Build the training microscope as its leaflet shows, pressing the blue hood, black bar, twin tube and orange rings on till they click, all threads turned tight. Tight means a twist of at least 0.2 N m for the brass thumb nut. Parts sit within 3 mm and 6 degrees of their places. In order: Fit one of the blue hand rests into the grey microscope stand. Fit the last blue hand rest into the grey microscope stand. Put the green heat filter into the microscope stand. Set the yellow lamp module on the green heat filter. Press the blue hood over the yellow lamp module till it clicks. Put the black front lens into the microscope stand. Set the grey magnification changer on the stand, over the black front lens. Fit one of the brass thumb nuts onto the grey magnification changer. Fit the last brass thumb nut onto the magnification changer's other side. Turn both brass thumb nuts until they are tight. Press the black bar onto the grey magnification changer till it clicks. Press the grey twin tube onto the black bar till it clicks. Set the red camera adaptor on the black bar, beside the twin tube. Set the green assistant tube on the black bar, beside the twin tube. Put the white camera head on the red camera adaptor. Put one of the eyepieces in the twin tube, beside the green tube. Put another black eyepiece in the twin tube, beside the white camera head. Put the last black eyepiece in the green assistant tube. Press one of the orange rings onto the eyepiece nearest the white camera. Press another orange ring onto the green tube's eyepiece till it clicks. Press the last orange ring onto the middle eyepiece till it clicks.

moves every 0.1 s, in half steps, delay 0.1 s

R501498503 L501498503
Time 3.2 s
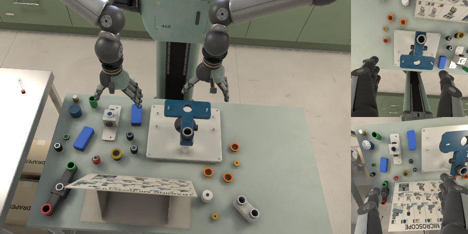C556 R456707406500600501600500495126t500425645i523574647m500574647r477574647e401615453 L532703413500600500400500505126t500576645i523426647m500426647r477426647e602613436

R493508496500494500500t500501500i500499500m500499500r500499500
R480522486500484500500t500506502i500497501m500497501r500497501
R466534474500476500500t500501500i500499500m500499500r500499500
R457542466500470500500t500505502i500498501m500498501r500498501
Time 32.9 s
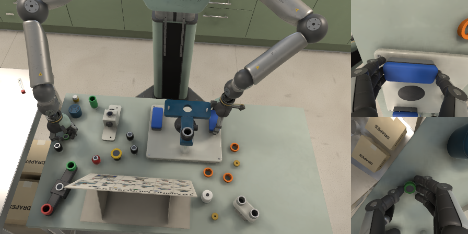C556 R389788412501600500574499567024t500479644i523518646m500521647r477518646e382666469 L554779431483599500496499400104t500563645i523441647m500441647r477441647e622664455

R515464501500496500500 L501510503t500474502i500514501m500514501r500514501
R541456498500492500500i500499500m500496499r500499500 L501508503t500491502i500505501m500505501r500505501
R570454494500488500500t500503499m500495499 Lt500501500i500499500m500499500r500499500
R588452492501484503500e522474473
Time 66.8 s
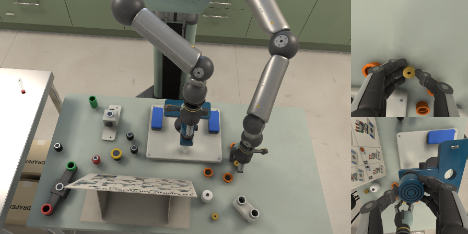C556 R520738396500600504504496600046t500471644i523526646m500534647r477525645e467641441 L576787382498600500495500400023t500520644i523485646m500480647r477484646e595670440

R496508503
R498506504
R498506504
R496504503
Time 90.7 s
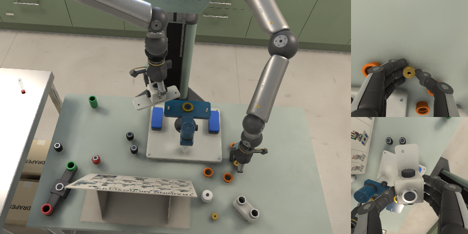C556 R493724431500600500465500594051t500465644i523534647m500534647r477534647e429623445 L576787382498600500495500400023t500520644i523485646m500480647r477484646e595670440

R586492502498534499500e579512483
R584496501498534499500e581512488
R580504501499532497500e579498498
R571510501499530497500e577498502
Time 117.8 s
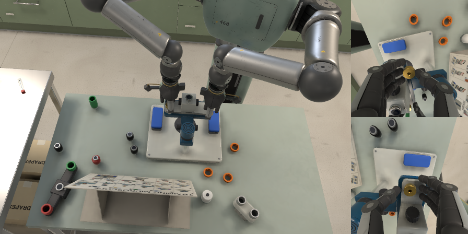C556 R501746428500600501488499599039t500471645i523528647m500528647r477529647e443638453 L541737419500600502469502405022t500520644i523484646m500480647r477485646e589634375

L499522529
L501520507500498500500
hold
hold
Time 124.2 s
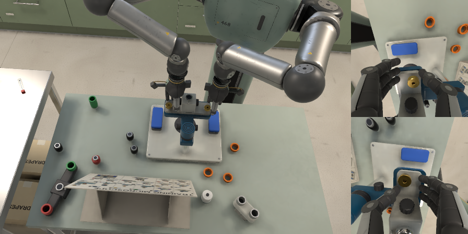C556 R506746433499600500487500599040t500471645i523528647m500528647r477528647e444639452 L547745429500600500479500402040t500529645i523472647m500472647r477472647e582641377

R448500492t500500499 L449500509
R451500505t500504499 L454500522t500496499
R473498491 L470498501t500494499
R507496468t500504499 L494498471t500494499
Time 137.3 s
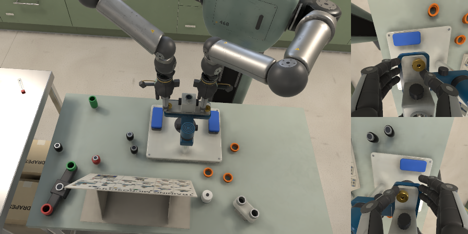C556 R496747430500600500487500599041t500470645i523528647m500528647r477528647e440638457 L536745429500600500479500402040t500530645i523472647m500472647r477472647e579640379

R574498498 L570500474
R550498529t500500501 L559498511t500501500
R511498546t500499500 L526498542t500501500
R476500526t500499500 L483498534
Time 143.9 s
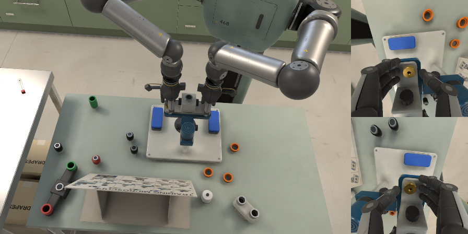C556 R502746428500600500487500599040t500470645i523528647m500528647r477528647e443639453 L540745425500600500479500402040t500530645i523472647m500472647r477472647e583641376

R502498501500456500500t500505500i500495500m500495500r500494500 L502498501500486500500t500495500i500505500m500506500r500505500
R502498501500450500500t500505500i500495500m500495500 L502500501500482500500t500495500i500505500r500505500
R504498502499448502500t500505500i500495500m500495500r500494500e504492495 L504500502500482500500t500495500i500505500m500505500r500505500
R504500502499450502500t500505500i500495500m500495500r500494500 L504498502500484500500t500495500i500505500m500506500r500505500
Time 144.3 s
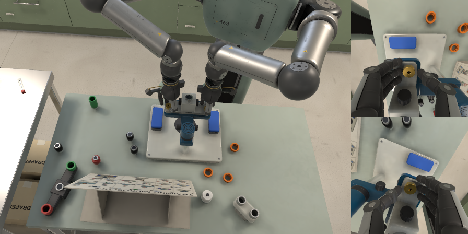C556 R502746428500600500453500588030t500475645i523522647m500523647r477522647e443638453 L540745425500600500491500400029t500525645i523477647m500478647r477477647e583641376

R502500501500454500500t500505500i500495500m500495500r500494500 L504498502499486502500t500495500i500505500m500506500r500505500
R502498501500472500500t500505500i500495500m500501500 L502500501499490502500t500495500i500505500m500501499r500505500
R502498501500488500500t500507498i500497499m500496499r500497499 L503500499500492500500t500494498i500503499m500505498r500503499
Rt500518492i500492496m500489496r500492496 L503500499500498500500t500480491i500509496m500513495r500509496
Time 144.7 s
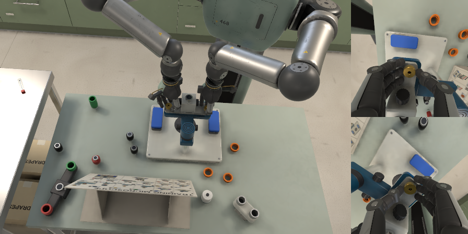C556 R502746428500600500433500575024t500480645i523517646m500522647r477517647e443638453 L541745425500600500500500400024t500521645i523483646m500479647r477483646e583642376

R502498501500510500500t500527485i500487494m500482493r500486494 L502498501500510500500t500469482i500515493m500521492r500515493e499492502
R502498501500548500500t500528485i500488495m500481493r500487495 L501498503500546500500t500467480i500516493m500524490r500515493e496484505
R501498503500584500500t500528483i500491496m500477491r500490496 L502498505500584500500t500469482i500511496m500528490r500511496
R499496506500600500500t500526484i500495498m500475490e499504502 L503496508500602500500t500472484m500530489
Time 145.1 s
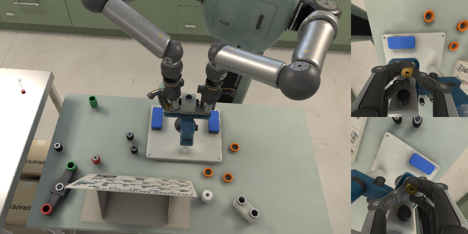C556 R503747427501600500461500592020t500486643i523504641m500524647r477503641e443639452 L540746424500600500468500405018t500513642i523499639m500477647r477498639e583640376

R498496508500600500500t500521489i500496499m500478493r500497499 L505496509500600500500t500480490i500501500m500524492r500502500
R497494510500566500500t500506498i500501501m500493499r500501501 L505498512500566500500t500494497i500498500m500509497r500498500
R500496509500528500500t500498501i500504501m500501500r500504501 L505498512498528499500t500501500m500501499r500497500
R502498510500506500500t500498501r500504501 L503498512500506500500t500501500i500497501r500496501
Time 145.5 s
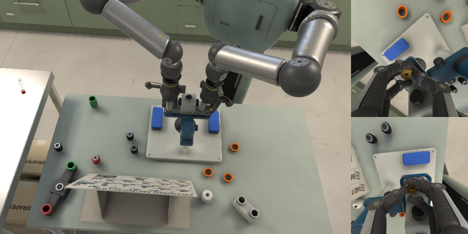C556 R502746427500600500509500600021t500485643i523503640m500524647r477502641e443640453 L541746424500600500427500432021t500515642i523499639m500476647r477501638e582637377

R500498509499490502500t500499500i500504501m500501500r500504501 L502498510500492500500t500500499i500497501m500499500r500495502
R499498506499454502500t500500499i500503501m500502500 L501498507500454500500t500499499i500497501m500498500r500495502
R500500504502416501500t500497501i500511506m500497499r500512505e504490497 L501500507500416500500t500504502i500487507m500503499r500486508e506514492
R501500503502400501500m500494499r500511505 L502500505499400502500t500504502m500507499
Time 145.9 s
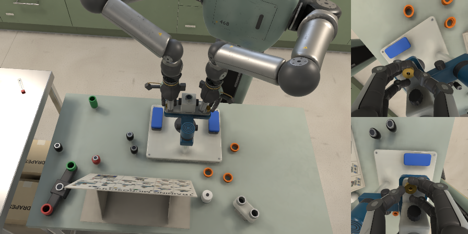C556 R502746428500600500476500597026t500481644i523508643m500525647r477508643e443639453 L540745425500600500454500411025t500519643i523493642m500476647r477493642e582639377

R503498504502404501500t500498501 L503498504499404502500m500506500r500491505
R503498504500438500500m500499500 L504498502500438500500m500505500
R504498500500476500500t500510497i500496499m500498499r500497499 L503498499500476500500t500490497i500504499m500504499r500504499
Rt500522491i500489496m500490497r500489497 L502500501500496500500t500476490i500512496m500511496r500512496
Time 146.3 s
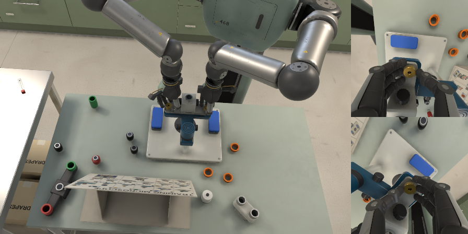C556 R502746428500600500433500575023t500480644i523515646m500521646r477515646e444638453 L541745425500600500500500400024t500521645i523486646m500480647r477485646e583642376

R502500501499510502500t500533482i500482493m500482494r500482493 L502500501500510500500t500466481i500518492m500518492r500518492
R501498503499548502500t500531481i500485493m500480492r500485493 L501498503500548500500m500520492e496486505
R497498505500584500500t500527485i500491496m500477492r500490496e496504505 L501498507500584500500t500473485i500508497m500523491r500508497
R496498507498602499500t500521489i500498500m500477493r500498500 L502496510500602500500t500479490i500501501r500501501
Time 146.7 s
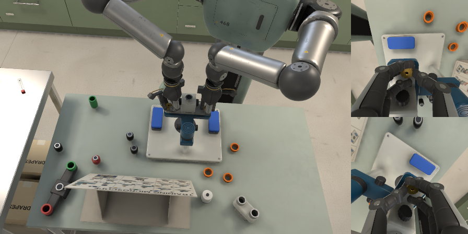C556 R503747427500600500461500592020t500488642i523497639m500526647r477498639e444638452 L541746424500600500468500405019t500513642i523502639m500476647r477502639e583639377

R496498509498600499500t500514494i500501502m500484496r500501502 L501496512500600500500t500486493m500519494
R493498510500568500500t500504498i500501500m500495499r500502500 L503496512500568500500t500495498i500499500m500506499r500499500
R495498511500528500500t500499500m500501500 L504496511500528500500t500500499i500500499m500499500
R495498511502506501500i500504501m500502500 L502498510500508500500t500500499i500499499m500498500r500499499
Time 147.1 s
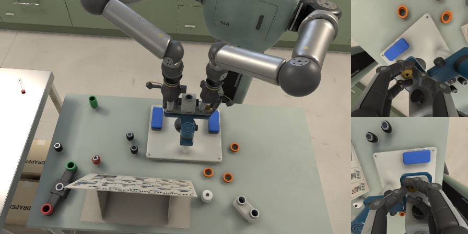C556 R503746427500600499509501600021t500486643i523496638m500524647r477499640e443640453 L541745424500600500427500432021t500516643i523502640m500476647r477502640e582637377

R496498509502492501500t500501499m500503500r500502500e503494499 L500498509500492500500t500499499r500498500
R496500507502454501500t500502499i500504501m500503500e500492500 L501498507500454500500t500499499i500498500m500498500r500497500
R498500508499416502500t500498501i500518508m500497500r500517507e503492499 L502498505500416500500t500504502i500483507m500503499r500483507e508514493
R499500506499400502500t500498501i500517507m500494500e503492499 L503500504500398500500i500483507m500507499
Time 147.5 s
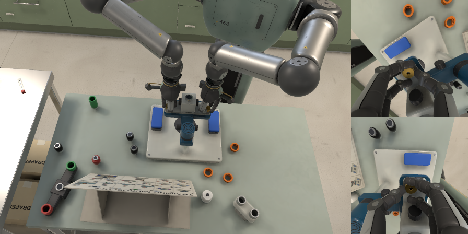C556 R502746428500600499475501597027t500482644i523503642m500526647r477503641e443638453 L540745425500600500454500411026t500519644i523497641m500475647r477497641e582639377

R500500504502404501500 L503500504500404500500
R502498501502440501500m500494500 L502498501500440500500m500505500
R504498502500476500500i500500501m500494500r500500501 L502498501499476502500t500494498i500502499m500501499r500502499
R504498502500496500500t500505499i500498500m500497499r500498500 L502500501499496502500t500481493i500510497m500508497r500510497
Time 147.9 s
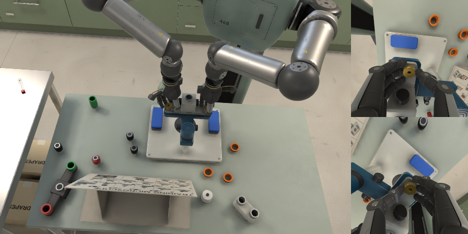C556 R502746428500600500433500575023t500480645i523515646m500521648r477516646e444637452 L540745425500600500500500400024t500521645i523485646m500480647r477485646e583642376

R502498501500510500500t500518493i500492497m500491496r500492497 L502500501500510500500t500474488i500514495m500513495r500514495
R502498501500546500500t500528486i500486494m500485494r500486494 L503498504500548500500t500476488i500512496m500515495
R502498501498584499500m500483494e497506501 L502498505500586500500t500477488m500517494r500507497e496480507
R500498504500600500500t500522489m500481493 L503498508501602498500t500477488i500505498m500522493r500505498
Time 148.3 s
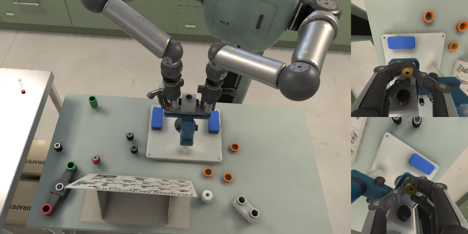C556 R502747427500600500461500592019t500487643i523503642m500524647r477504642e443638452 L540746424500600500468500405020t500515643i523499642m500477647r477499642e583640377

R500498509500600500500t500517492i500499500m500479493r500499500 L505496507500600500500t500479490i500503499m500522493r500503499
R500498509500564500500t500514494i500502502m500482495r500502502 L502496510502564501500t500481491i500500501r500501500
Rt500513494m500480493r500503502 L504496511500526500500t500484493i500498502m500520494r500497502
Rt500512496i500505503m500480494 L504496511t500487495i500497502m500515496r500495503
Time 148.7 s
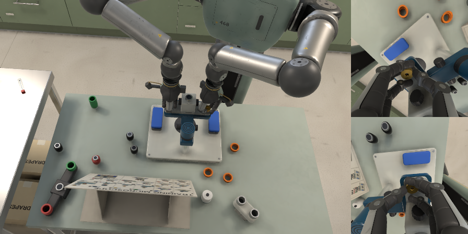C556 R502747427500600500507500600020t500487643i523500641m500524647r477503643e443640453 L540746424500600500429500430019t500514643i523500642m500478647r477502641e582637377

Rt500510496i500507503m500484495r500503501 Lt500489495i500496501m500513496r500495502
Rt500507497i500506502m500489497r500502501 Lt500492497i500497501m500509498r500498501
Rt500503499i500502501m500497499r500499500 Lt500497499i500501500m500503499r500501499
Rt500500499i500501500m500501500 Lt500499500m500499500r500502499
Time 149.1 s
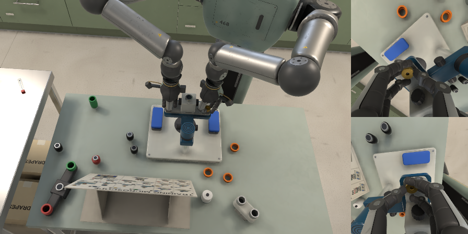C556 R502746427500600500507500600021t500485644i523499640m500523647r477505643e443640453 L540745424500600500428500430021t500516644i523497643m500478647r477498643e582637377

Rm500501500r500499500 Lt500499499i500501499
Rt500501499i500503501m500501500r500501500 Lt500499499m500499500r500500499
Rt500501499m500502500r500502500 Lt500499499i500499500m500498500r500499500
Rt500500499i500506502m500504500r500504500 Lt500501499i500497500m500496500r500497500
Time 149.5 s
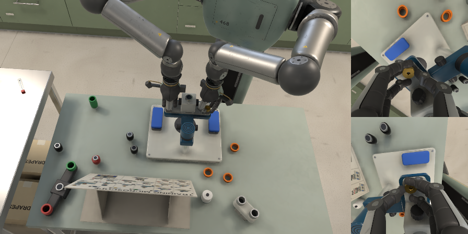C556 R502746428500600500507500600025t500482644i523499640m500525648r477505643e443640453 L541745425500600500428500431025t500519644i523498642m500477647r477499641e582637378

Rt500495500i500516504m500506500r500511502 Lt500506500i500489502m500494500r500488503
Rt500489500i500528505m500508499r500518502 Lt500511500i500480503m500492499r500479504
Rt500487500i500525504r500517502 Lt500513500i500479503r500479504
Rt500491500i500514502m500502499 Lt500507500i500485502
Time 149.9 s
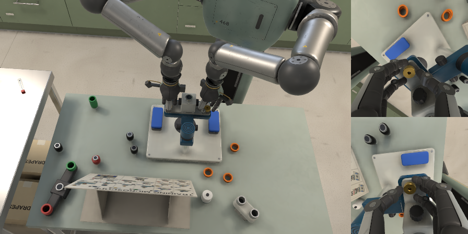C556 R502746428500600500508500600042t500473644i523523645m500532647r477521645e443640453 L541745425500600500428500431041t500528644i523481645m500469647r477481645e582637378

Rt500497501i500504501m500499500r500506501 Lt500502500m500499500r500492501
R502494501t500498501i500503501m500501500r500506501 L503496499t500501501i500494501m500499501r500494501
R502480501t500495501i500506501m500505500r500509501 L504476497t500504500i500492500m500496500r500492500
R496466500499498502500t500492500i500509500m500509500r500511500 L504454491500502500500t500508500i500490500m500493500r500490500
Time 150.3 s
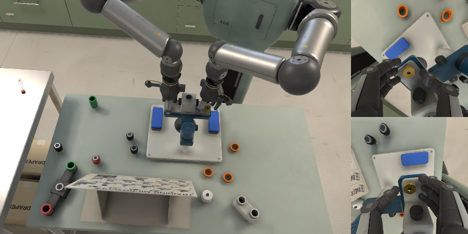C556 R502745428500600500508500600048t500468645i523530647m500534647r477529646e443639454 L540743425500600500428500431047t500531645i523471646m500467647r477471647e583636377

R470474499499488502500t500489500i500511500m500511500r500511500e483478534 L512456466500506500500t500510500i500489500m500490500r500489500e540460491
R440490495500480500500t500488500i500512500m500511500r500511500e468490556 L523468435500510500500m500493500
R415504492500474500500t500490500i500510500m500509500r500510500e461504570 L527486413500512500500m500497500
R398512490500468500500m500505500e462510577 L529502399500512500500m500501500
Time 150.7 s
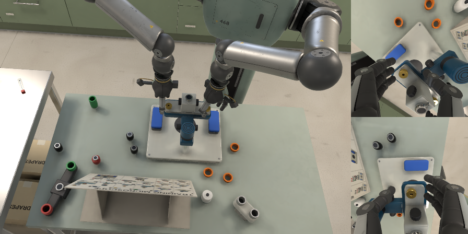C556 R489742427500600500494500600072t500456645i523543647m500546647r477543647e437636465 L544736412500600500423500436064t500540645i523461646m500458647r477461647e595629374

R393516492502466501500m500501500 L532512398500512500500
R394516493501466503500m500499500 L533516400500512500500
R395518491499466502500m500498500 L534518399500512500500
R397520492499466502500t500499500e484530546 L533522400498512499500
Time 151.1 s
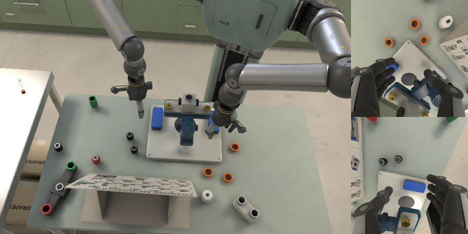C556 R465746425500600500469500595076t500453645i523545647m500547647r477546646e431640480 L550740389500600501418500443064t500541645i523461646m500459647r477461646e611630370

R394520493499466502500 L531524399498514499500
R394522493500466500500 L531526399500514500500e529512494
R398520490499466502500e496522513 L530526401500512500500e518510495
R398522490499464502500 L531526399497512501500e518516495
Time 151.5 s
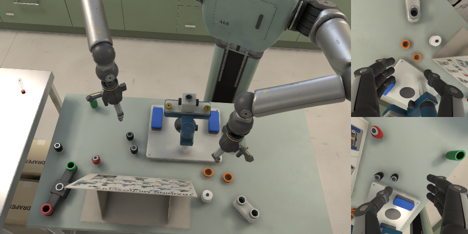C556 R442752423501600500445500584076t500453645i523545647m500546647r477546646e429645487 L556746366500600501412501452064t500541645i523460646m500459647r477461646e618633368

R396524494499466502500 L530528401497512501500e517536493
R402520492499468502500e501522489 L529528403498512499500e511540492
R417518493499472502500e502524483 L532530402500512500500e505540494
R438514494499478502500 L529528405499514502500e498542495
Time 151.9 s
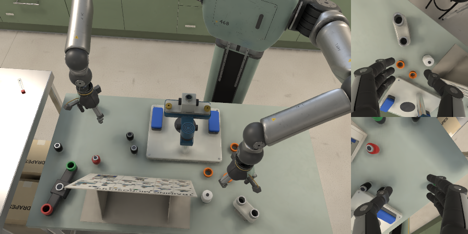C556 R420757421501600500427500568076t500453645i523545647m500546647r477546646e429649486 L562752344500600501408500460064t500541645i523460646m500459647r477461646e621641367

R470504497499488502500 L524524423497512501500e491546496
R493498501 L522518442498508499500e488536497
L514510471e490520497
hold
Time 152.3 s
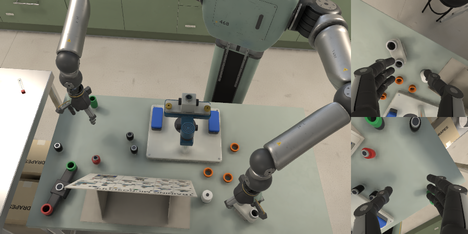C556 R415758421500600500423500564076t500453645i523545647m500546647r477546646e429649485 L566757330500600501406500466064t500541645i523460646m500459647r477461646e620648366

hold
hold
hold
hold
hold
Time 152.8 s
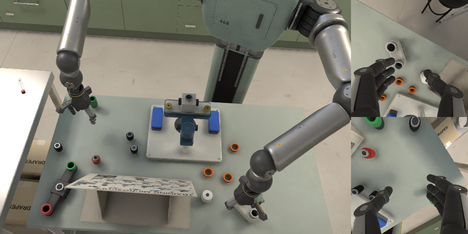C556 R415758421500600500423500564076t500453645i523545647m500546647r477546646e429649485 L566757330500600500406500466064t500541645i523460646m500459647r477461646e621648366

R502496501
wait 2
R502498501
hold
B500497504
B502487514
B505474527
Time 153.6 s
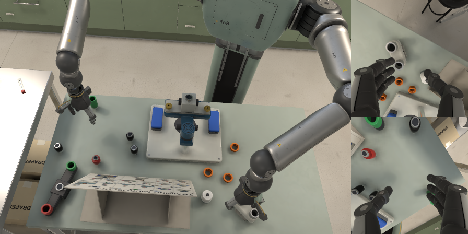C556 R415758419500600500423500563076t500453645i523545647m500546647r477546646e427649483 L567757331500600500406500465064t500541645i523460646m500459647r477461646e620648368

B507462540
B509452550
B511446556
B511444559
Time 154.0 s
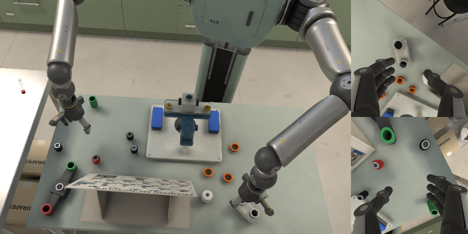C556 R408758403500600500415500553076t500453645i523545647m500546647r477546646e410649465 L570757335500600500412500453064t500541645i523460646m500459647r477461646e618648379

B511445559
B510450555
B509458546
B506469534
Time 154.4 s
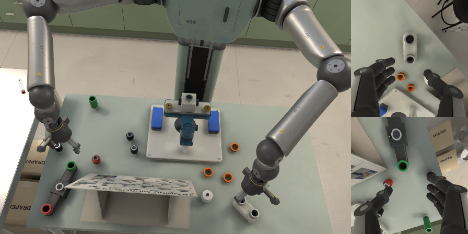C556 R402758380500600500407500537076t500453645i523545647m500546647r477546646e395649442 L574757340501600500421500439064t500541645i523460646m500459647r477461646e614648392

B503480522
hold
hold
hold
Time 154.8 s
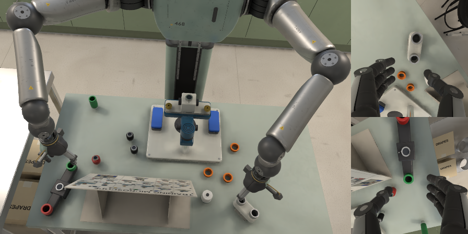C556 R402758372500600500405500532076t500453645i523545647m500546647r477546646e392649437 L575757342500600500424500434064t500541645i523460646m500459647r477461646e614648396

hold
hold
hold
hold
